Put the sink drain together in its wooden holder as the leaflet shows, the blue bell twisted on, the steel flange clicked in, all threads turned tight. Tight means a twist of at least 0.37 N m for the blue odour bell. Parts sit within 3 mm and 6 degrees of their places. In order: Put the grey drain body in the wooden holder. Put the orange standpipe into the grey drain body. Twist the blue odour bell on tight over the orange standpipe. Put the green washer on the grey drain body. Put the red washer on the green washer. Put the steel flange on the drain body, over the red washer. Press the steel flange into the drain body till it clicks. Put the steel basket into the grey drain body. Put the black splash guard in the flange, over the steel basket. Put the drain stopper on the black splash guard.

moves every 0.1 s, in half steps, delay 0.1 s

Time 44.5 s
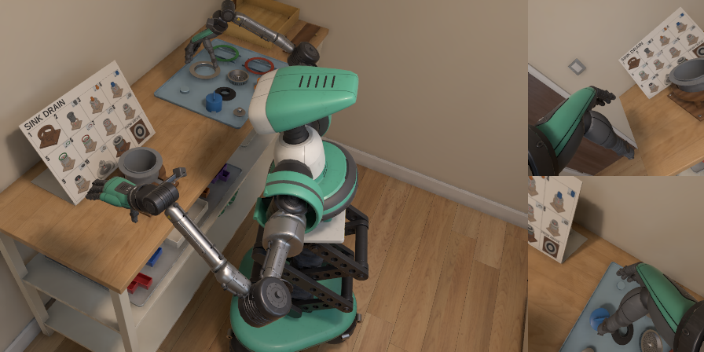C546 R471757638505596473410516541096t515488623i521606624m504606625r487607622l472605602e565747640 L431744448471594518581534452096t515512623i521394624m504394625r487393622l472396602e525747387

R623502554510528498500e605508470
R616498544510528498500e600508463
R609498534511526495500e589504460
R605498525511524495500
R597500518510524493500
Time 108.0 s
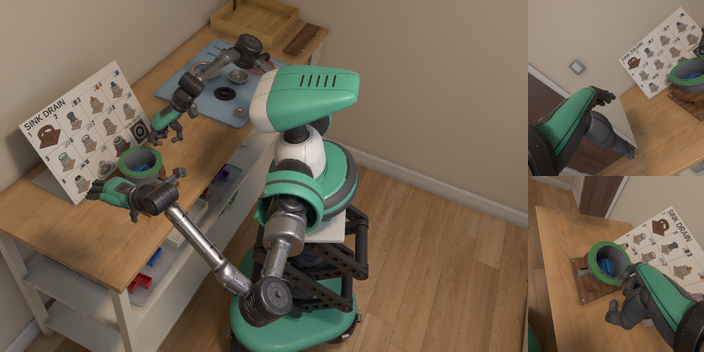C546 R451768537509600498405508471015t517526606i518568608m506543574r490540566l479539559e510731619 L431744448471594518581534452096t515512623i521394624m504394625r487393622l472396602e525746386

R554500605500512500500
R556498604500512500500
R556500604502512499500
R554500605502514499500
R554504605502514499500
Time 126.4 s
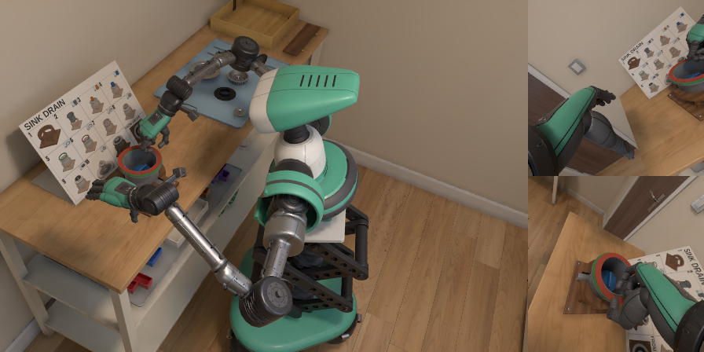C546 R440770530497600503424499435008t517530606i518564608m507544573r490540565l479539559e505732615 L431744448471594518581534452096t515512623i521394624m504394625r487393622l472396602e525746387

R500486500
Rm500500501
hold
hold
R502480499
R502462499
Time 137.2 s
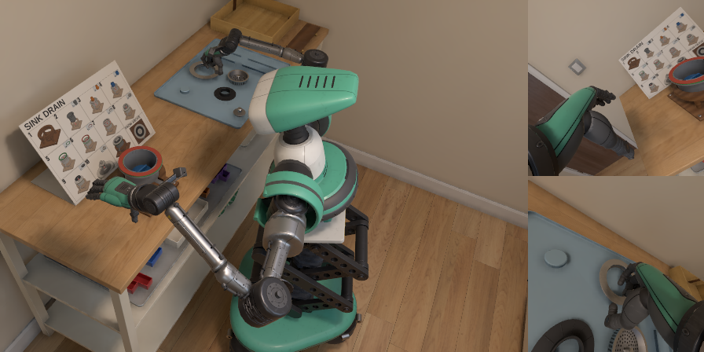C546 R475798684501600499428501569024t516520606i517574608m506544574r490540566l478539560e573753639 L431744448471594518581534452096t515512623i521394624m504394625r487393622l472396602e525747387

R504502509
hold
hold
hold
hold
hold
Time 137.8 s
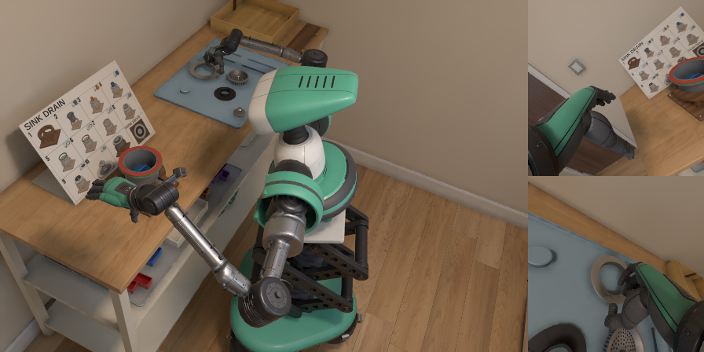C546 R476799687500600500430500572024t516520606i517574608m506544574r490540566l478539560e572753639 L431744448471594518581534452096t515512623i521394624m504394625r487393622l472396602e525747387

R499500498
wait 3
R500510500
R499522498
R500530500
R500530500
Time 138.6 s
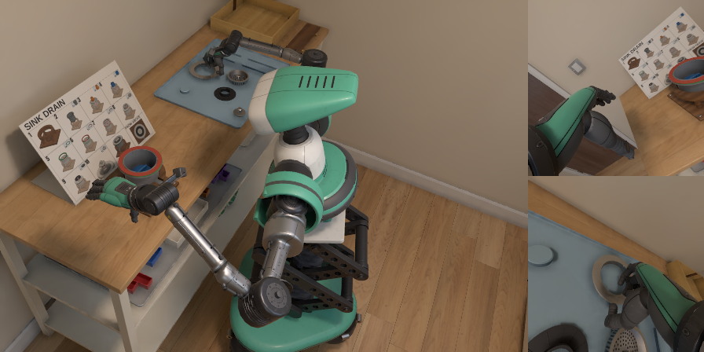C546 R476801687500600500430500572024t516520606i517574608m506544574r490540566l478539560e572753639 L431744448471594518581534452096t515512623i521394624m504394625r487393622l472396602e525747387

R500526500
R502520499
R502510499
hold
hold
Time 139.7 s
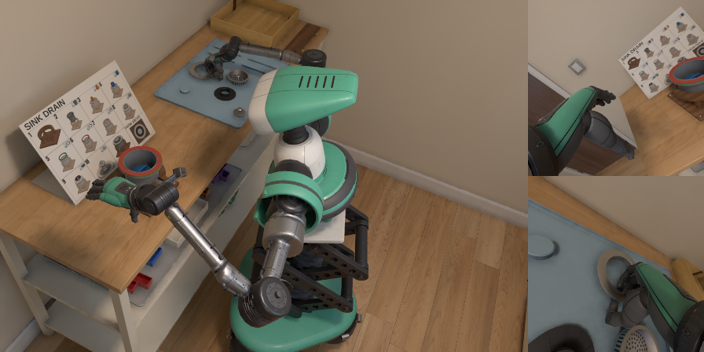C546 R476807687500600500430500572017t517524606i517568608m506544574r490540566l478539560e572753639 L431744448471594518581534452096t515512623i521394624m504394625r487393622l472396602e525747387

Rt500502500i500495500
Rt500503500i500495500
Rt500503500i500495500
Rt501504500i501495500
Rt500504500i500500499
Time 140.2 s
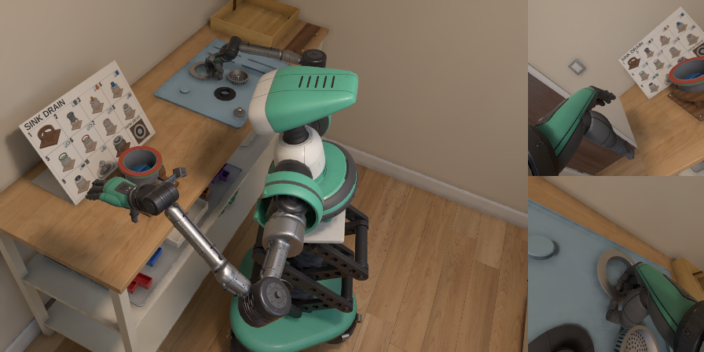C546 R476807687500600500430500572009t517529606i518561608m506543574r490540566l478539560e572753639 L431744448471594518581534452096t515512623i521394624m504394625r487393622l472396602e525747387

Rt500504500
Rt500501499i500497499
Rt500502498i501494498m500500498r500501498l501500498
Rm500500497r500500497
Rt500503498m500500497r500500497l501500497
Rm500500497r500501497
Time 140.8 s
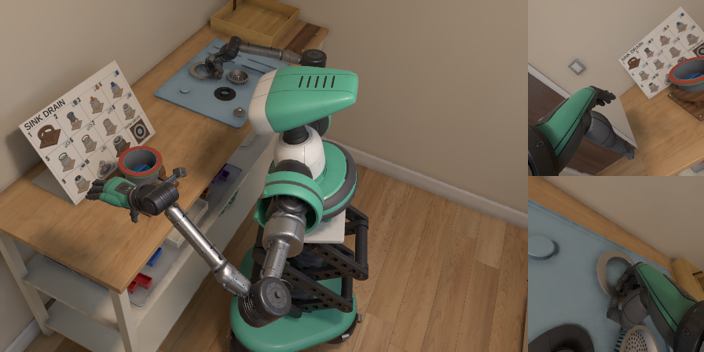C546 R476807687500600500430500572006t518531606i518560608m506544572r490540564l479539558e572753639 L431744448471594518581534452096t515512623i521394624m504394625r487393622l472396602e525747387

Rr500501498l500501498
Rm500500498
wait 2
R500496500
R500488500
R500470500
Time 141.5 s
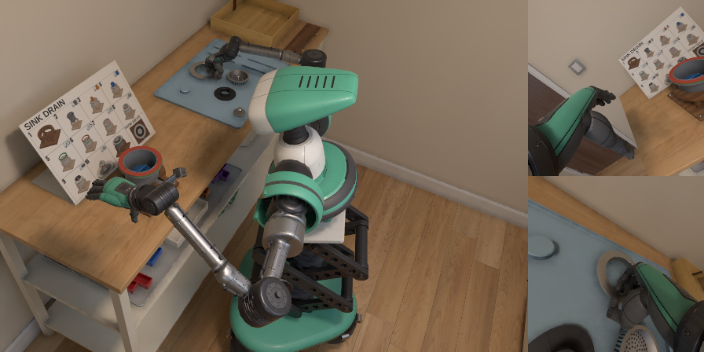C546 R476807687500600500430500572006t518531607i518560608m506543569r490541561l479540556e572753639 L431744448471594518581534452096t515512623i521394624m504394625r487393622l472396602e525747387

R499454494501500502500
R494440469501494502500
R490440441501488502500
R484450415500482500500t500501500i501493496e512506497 Le500498500
R481462400500480500500e507506497
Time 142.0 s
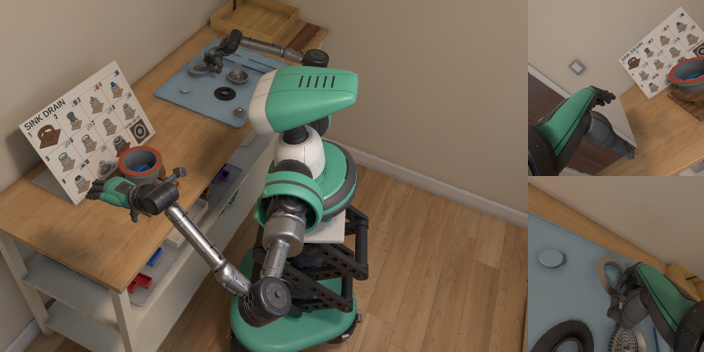C546 R475796681499600500428499569005t518532605i518561609m506543569r490541561l479540556e574752639 L431744448471594518581534452096t515512623i521394624m504394625r487393622l472396602e525747387

R481468394500478500500e503504496
R482472391499478498500
R480472392499478498500
R480472392498478501500
R480472392498478501500
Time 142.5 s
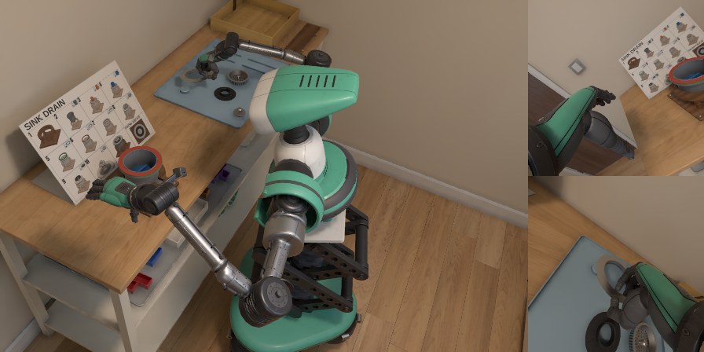C546 R471788655500600501416500555005t517532606i518560609m506543569r490541561l479540556e575753639 L431744448471594518581534452096t515512623i521394624m504394625r487393622l472396602e525747387

R480472392498478501500
R480470392500478500500
R480470392500478500500
R479470395499478498500
R479470395497478499500
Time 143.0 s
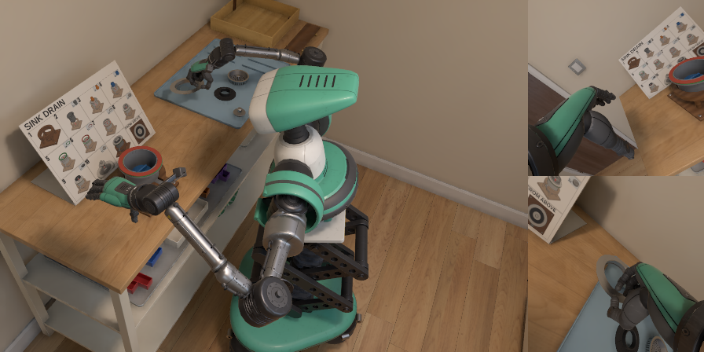C546 R466781628500600501408499538005t517532606i518560609m506543569r490541561l479540556e569750640 L431744448471594518581534452096t515512623i521394624m504394625r487393622l472396602e525747387

R478472393498478501500
R476470394500478500500
R476472394500478500500e433472499
R476470394498478501500e433464494 Le504496500
R476470394498478501500
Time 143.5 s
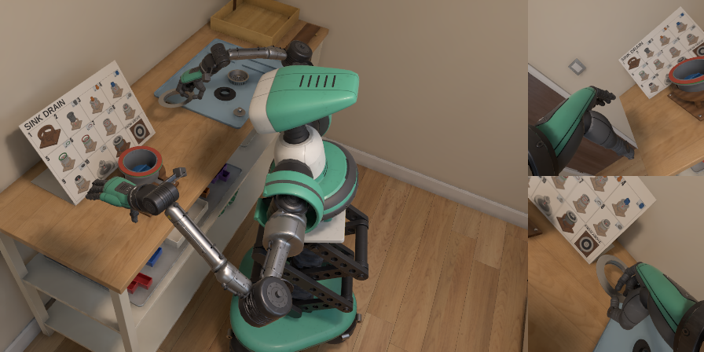C546 R460774601500600501402500520005t517532606i518560609m506543569r490541561l479540556e554746640 L431744448471594518581534452096t515512623i521394624m504394625r487393622l472396602e525747387

R477472396500478500500
R474470395500478500500
R476472394498478501500e425464472 Le500502500
R475474392498476501500e427464468
R476478394499476503500e428464461
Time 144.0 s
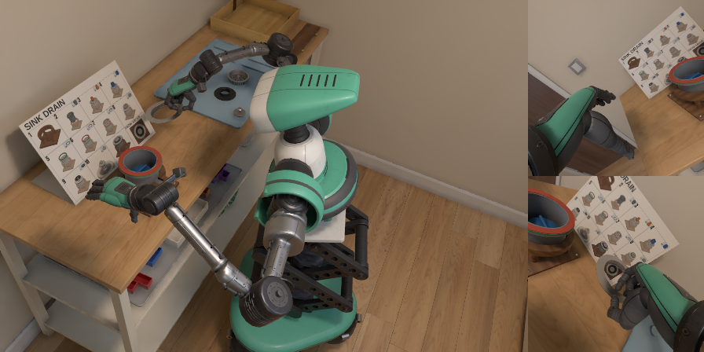C546 R454767574500600501400500500005t517532606i518560609m506543569r490541561l479540556e535737636 L431744448471594517581534452096t515512623i521394624m504394625r487393622l472396602e526746386

R475486392500476500500
R473490391498476501500
R473498391498476501500
R473498393499476503500e431482440
R473500398499478503500e437484437
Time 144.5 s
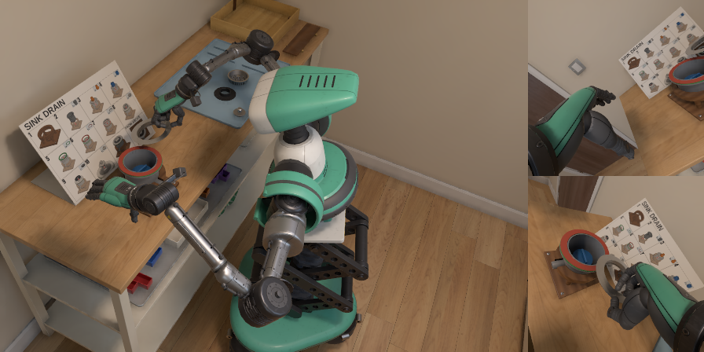C546 R447764547500600500402500479005t517532606i518560609m506543569r490541561l479540556e515730624 L431744448471594518581534452096t515512623i521394624m504394625r487393622l472396602e525747387

R476504407498480501500e446490442
R482514429498486501500e459500455
R488516452
R496514478t500502499i501495499
Rt500503499
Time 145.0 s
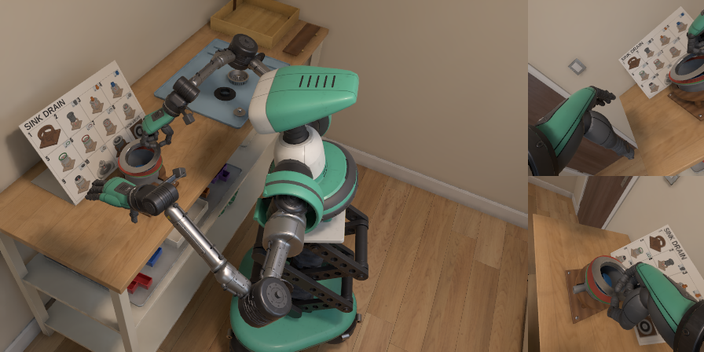C546 R442766526500600500406500465001t518533606i519555606m506543569r490541561l479540556e503728610 L431744448471594518581534452096t515512623i521394624m504394625r487393622l472396602e525747387

Rt500499501i500502502m500500502r500500502l500499501
Rt500504501i500498501m500500506r500499505l500499504
Ri500497501
hold
Rt500503500
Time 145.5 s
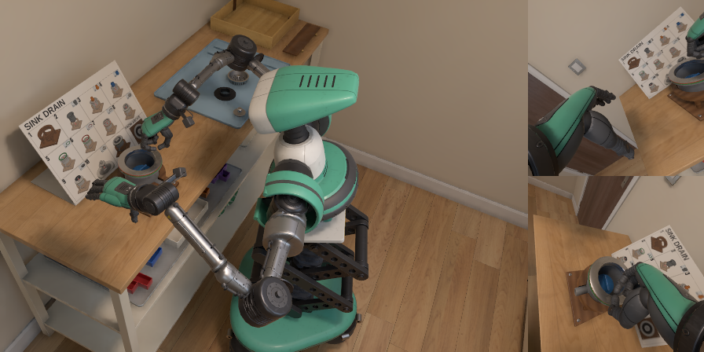C546 R442766525500600500406500466000t518537606i519552607m506543574r490540566l478539559e502728610 L431744448471594518581534452096t515512623i521394624m504394625r487393622l472396602e525747387

Rt500501502i499502504
Rt501493510i497516514
Rt498470518i495536518
Rt499460515i496544511
Rt498463507i499536501
Rt500478500
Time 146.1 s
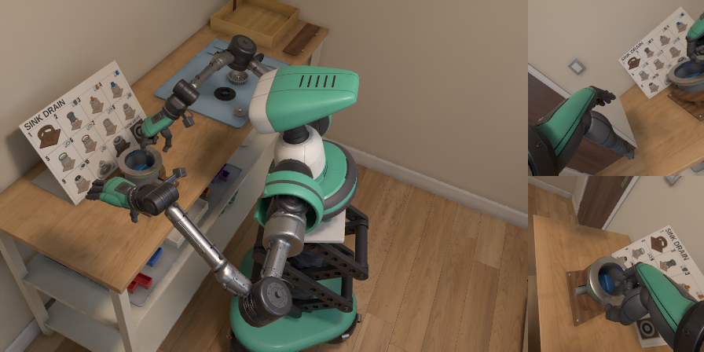C546 R442766525500600500406500466037t517513624i514586627m506543575r490540566l478539560e502728610 L431744448471594518581534452096t515512623i521394624m504394625r487393622l472396602e525747387

Rt499489498i501508498
Rt499494498
hold
hold
R486492493t500503501i500497501
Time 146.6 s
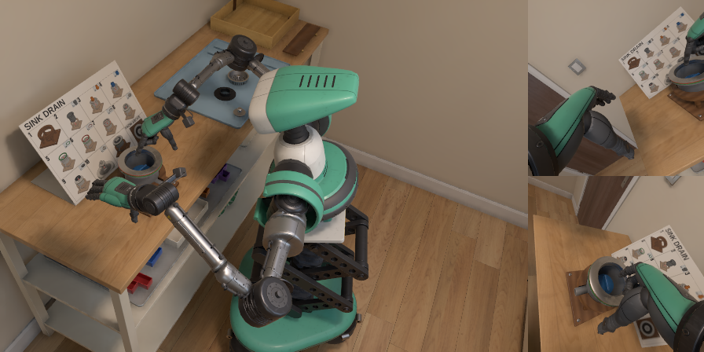C546 R442766525500600500406500466071t515488623i515605624m506543575r490540566l478539560e503728610 L431744448471594518581534452096t515512623i521394624m504394625r487393622l472396602e525747387

R471488485
R453490476
R445500473
R454512478500500500500
R472524487
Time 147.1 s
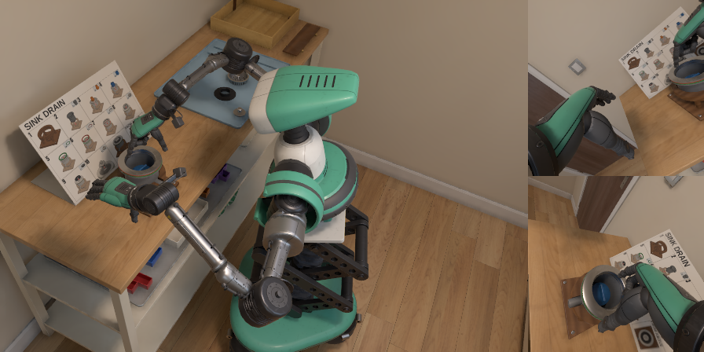C546 R434765521500600500406500466067t515491624i515602625m506543575r490540566l478539560e498728603 L431744448471594518581534452096t515512623i521394624m504394625r487393622l472396602e525747387

R488526497
R497522499
R500518500
R502518499
R501524502e501500502
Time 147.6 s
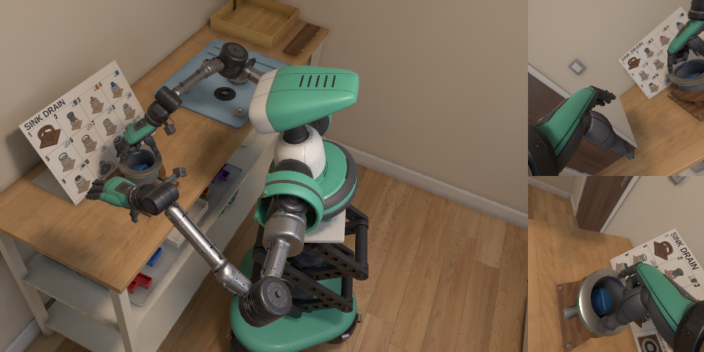C546 R430770519499600500406499466067t515491624i515603624m506543575r490540566l478539560e496730601 L431743448471594518581534452096t515512623i521394624m504394625r487393622l472396602e525747387

R501530502t500501500e502502504
Ri501499501e497506499
hold
Ri502498501
hold
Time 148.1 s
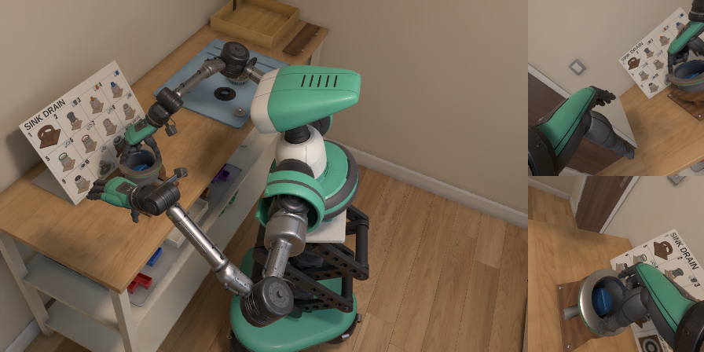C546 R430770519499600499406499466068t514491623i514603624m506543575r490540566l478539560e496730601 L432744448471594518581534452096t515512623i521394624m504394625r487393622l472396602e525747386

Rt502502501i502498501
R501516502t501509501i501493501
R500494500t501514501i501487501
R506476517501502497500t501514501i500486501
R520462546499508498500t500513501i500485501
R533460575500514500500t500512500i500488500
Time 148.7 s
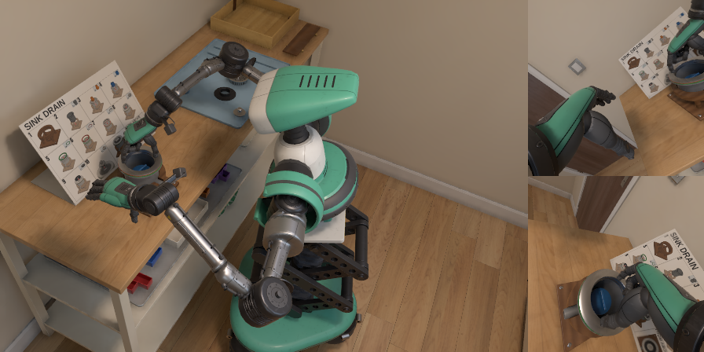C546 R430769520500600500406500466051t515502625i515592625m506543575r490540566l478539560e496729602 L431744448471594518581534452096t515512623i521394624m504394625r487393622l472396602e525747387

R543472595500518500500t500512500i500489500e553492570
R545484603500518500500t500511500i500489500e563496572
R546488606500518500500t500510500i500489500e570502573
R546492606501520497500t500508500i500494500e572508568
R546490606501520497500t500502500i500495500
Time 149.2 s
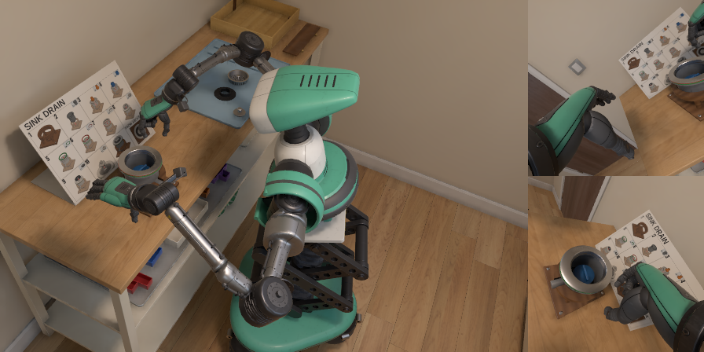C546 R440762543499600499402499480026t515518625i515575626m506543575r490540566l478539560e510728619 L431744448471594518581534452096t515512623i521394624m504394625r487393622l472396602e525747387

R548492606501520497500
R548498606502518499500t502520495i503477494m500500498r500500498l501500499
R546504606502520499500t500503500i500499500m499500500r500500499l501500500
R545510605502520499500t500499500r500501500
R547516604501518497500m500500501r500500501
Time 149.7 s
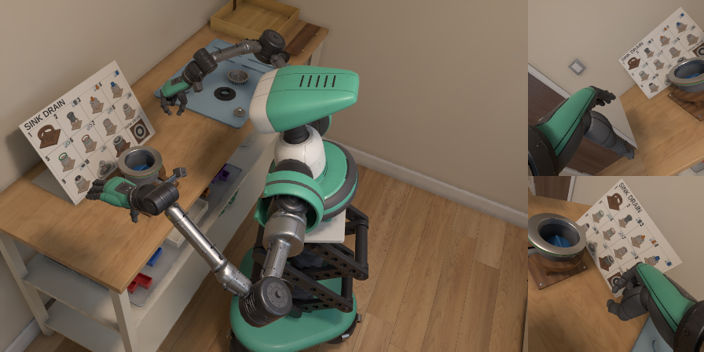C546 R451761569499600500400499497004t516532623i517558623m506543574r490540565l479539559e530734633 L431744448471594518581534452096t515512623i521394624m504394625r487393622l472396602e525747387

R546522602499518498500
R546526602500518500500
R545528603502518499500
R545528603502520499500
R544528601501520497500
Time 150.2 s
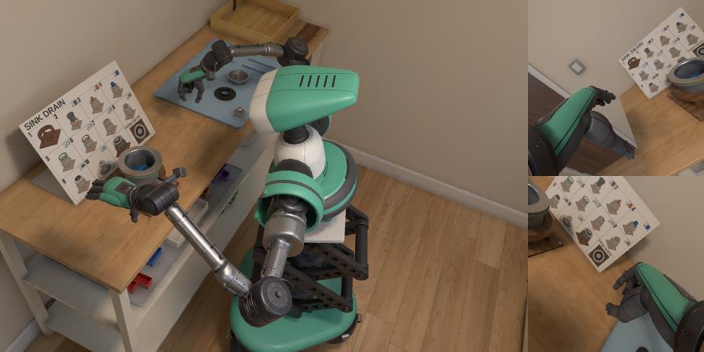C546 R463767595499600500401499513018t515524624i515570626m506543575r490540566l479539560e553744640 L431744448471594518581534452096t515512623i521394624m504394625r487393622l472396602e525747387

R545528600500518500500
R545528600500518500500e580534491
R546530602500518500500e574536487
R544530601501518497500e563534483 Le496504502
R544526601502520499500e560526482
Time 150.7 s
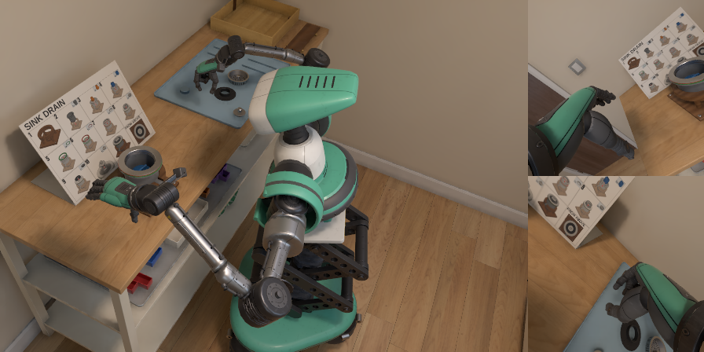C546 R474775621500600499404500529018t515524624i515570626m506543575r490540566l479539560e575753639 L431744448471594518581534452096t515512623i521394624m504394625r487393622l472396602e525748387

R545526600502520499500e555520480
R546530602500520500500e550518480
R544530601500518500500e542516482
R544528601500518500500e534514484
R545528600502518499500e529512486
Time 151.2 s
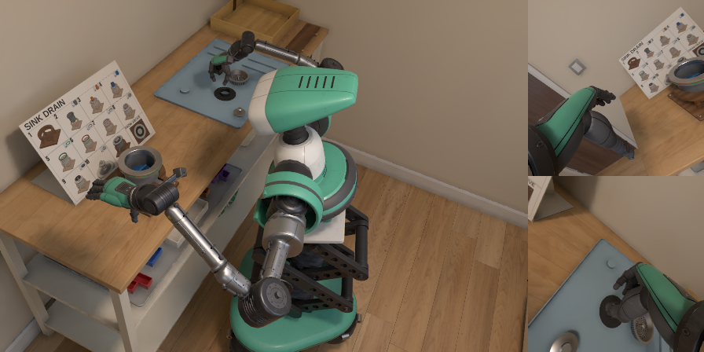C546 R485782647500600499411500545018t515524624i515570626m506543575r490540566l479539560e588758634 L431744448471594518581534452096t515512623i521394624m504394625r487393622l472396602e525747387

R545528600502520499500e523510489
R544528601502520499500e518506491
R543528599500518500500e513504494
R542526593500516500500e507502497
R536522580503514501500e504502500
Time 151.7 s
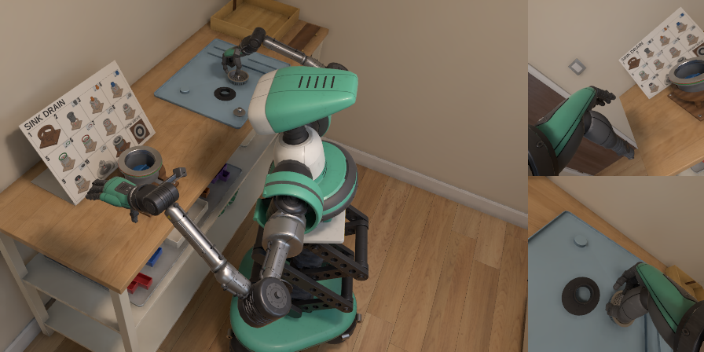C546 R496789672500600499419501559018t515524624i515570626m506543575r490540566l479539560e593760631 L431744448471594518581534452096t515512623i521394624m504394625r487393622l472396602e525747387

R527516562503512501500e501500502
R518510538502508499500e498500501
Re498500501
hold
hold
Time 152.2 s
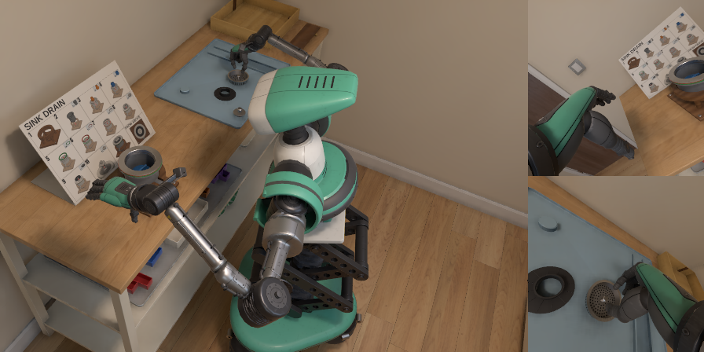C546 R502793686500600500424501565018t515524624i515570626m506543575r490540566l479539560e593761631 L431744448471594518581534452096t515512623i521394624m504394625r487393622l472396602e525748387

R500500500
R500502500t500503500i500496500
R500514500t500505500i500494500
R500526500501500502500t500505500i500494500
R500536500t500504500i500494500
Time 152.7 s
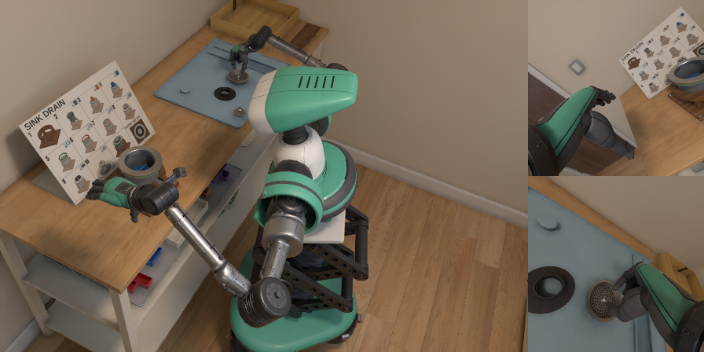C546 R502794686500600500424500565014t515526624i515567626m506543574r490540566l479539560e593761631 L431744448471594518581534452096t515512623i521394624m504394625r487393622l472396602e525748387

R501538502t500504500i500494500
R500532500t500504500i501494500
R500524500t500504500i501493500
R500512500t500504500i501493500
Rt500502500i500496499
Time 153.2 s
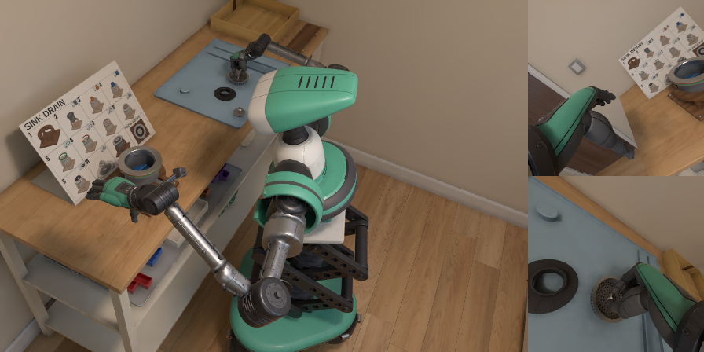C546 R502802686500600500424499565004t515532624i516558626m506543574r490540566l479539560e595761630 L431744448471594518581534452096t515512623i521394624m504394625r487393622l472396602e525748387

Rt500506498i501492497m500500498r500500498l500500499
Rt501510497i502488495m500500497r500500497l500500497
Rt501513496i502490495m500500497r500500497
Rm500500497r500500497l501500497
Rm500500497r500500497
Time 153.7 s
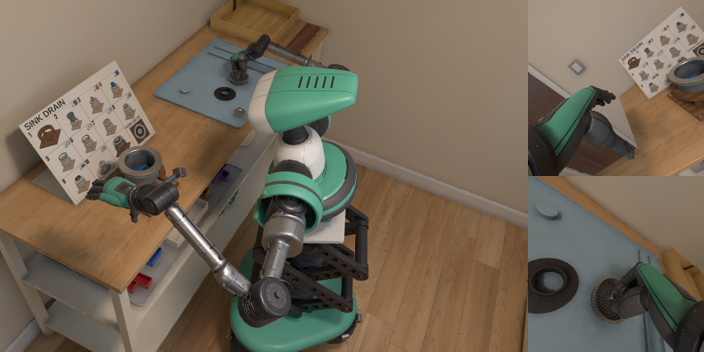C546 R502803686500600500424500565003t515532625i516556626m506543572r490540564l479539557e595761630 L431744448471594518581534452096t515512623i521394624m504394625r487393622l472396602e525748387

Rm500500497r500500497l501501498
Rt501510497m500500497r500500497l500500498
R500496500
R500494500m500500497r500501497l500500498e498508501 Le500498500
R499480498
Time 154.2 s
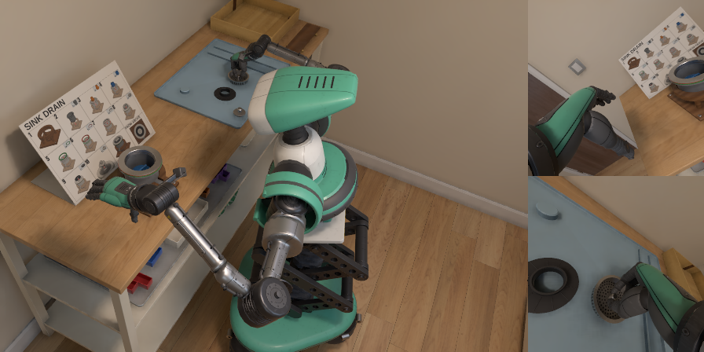C546 R502803686500600500424500565002t515533624i516557626m506544568r491540559l479540554e595761630 L431744448471594518581534452096t515512623i521394624m504394625r487393622l472396602e525748387

R499462498m500500497l500501498
R492446484500498500500
R482440458499492498500m500501498r499501499l500501499
R469444431499486498500
R460458411500484500500e494498505
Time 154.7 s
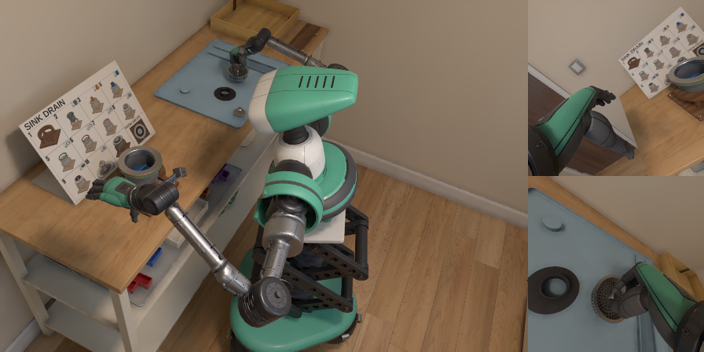C546 R501793682500600500423500564003t515533624i516557626m507544564r490541557l479541552e594761630 L431744448471594518581534452096t515512623i521394624m504394625r487393622l472396602e525747387

R455470402500482500500t501511497r500501499l500501499e490502502
R455476397498480501500e484500508
R455474397498480501500e483494510
R455478397497482499500e474490515
R453476396499482498500e467488518
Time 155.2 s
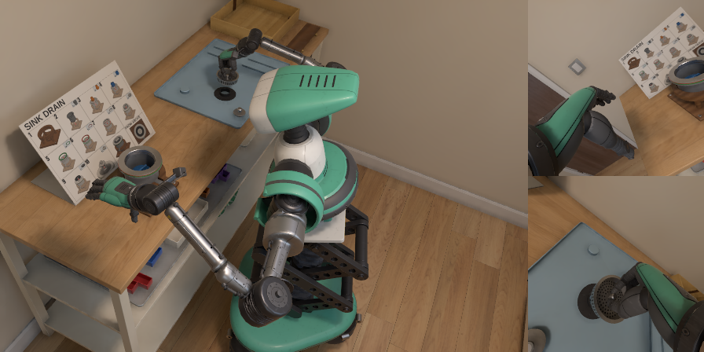C546 R490785658500600500414499551003t515533624i516557626m507545563r490542556l478542551e591760632 L431744448471594518581534452096t515512623i521394624m504394625r487393622l472396602e525747387

R453474396500480500500e465486519
R455474397500480500500e458482520
R455476397498480501500e450480521
R454474398498480501500
R454476398498482501500
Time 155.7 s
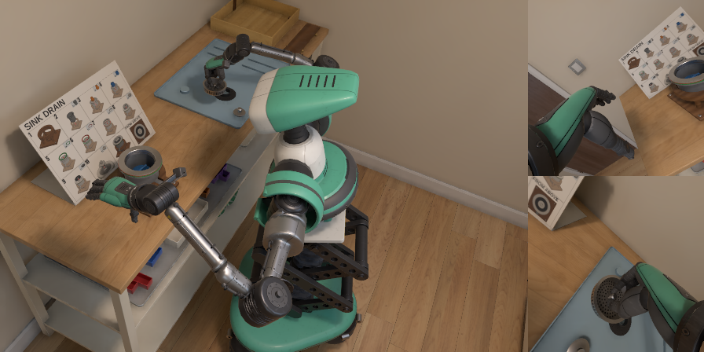C546 R479779632500600500407500536003t515533624i516557626m507545563r490542556l478542551e581756637 L431744448471594518581534452096t515512623i521394624m504394625r487393622l472396602e525747387

R454474398500482500500
R455476397500482500500
R455476397500480500500
R455476397498480501500
R454474398498480501500e411462498
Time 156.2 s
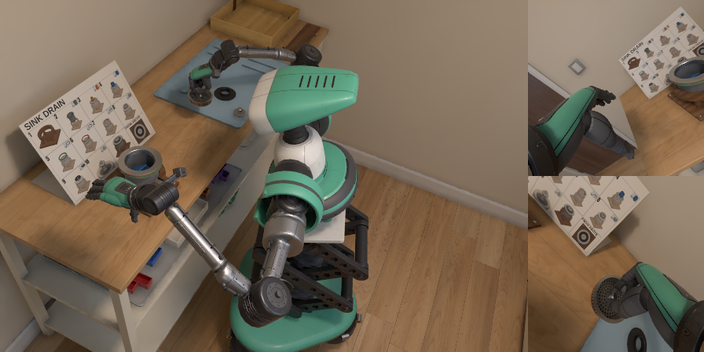C546 R467773606500600501402500520003t515533624i516557626m507545563r490542556l478542551e563748641 L431744448471594518581534452096t515512623i521394624m504394625r487393622l472396602e525747387

R455474397498482501500e411456489
R455474397498482501500e410454483 Le500500500
R455478397500480500500e411456476
R454478398500480500500
R454472398499482503500
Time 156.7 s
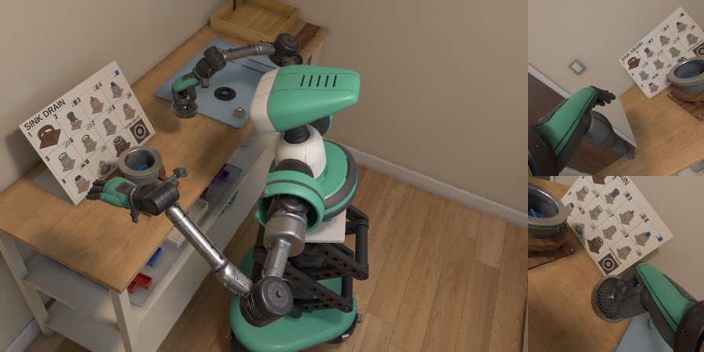C546 R456767580501600500400501503003t515533624i516557626m507545563r490542556l478542551e540738637 L431744448471594517581534452096t515512623i521394624m504394625r487393622l472396602e525747387

R455476397499482503500
R457478396498480501500
R455482395500480500500e421468442
R453488396500480500500
R455492395499480503500
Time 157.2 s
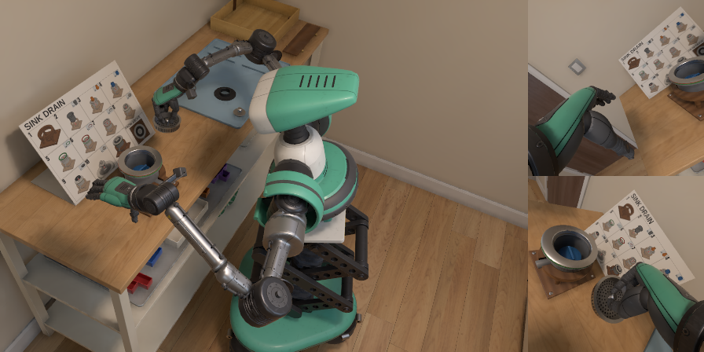C546 R444761554501600500401501486003t515533624i516557626m507545563r490542556l478542551e518730625 L431744448471594517581534452096t515512623i521394624m504394625r487393622l472396602e525747387

R455496395498478501500
R456500399499478503500e440492429
R458502403499480503500e446494428
R466508419499486503500e457498438
R474516441498492501500e470504455
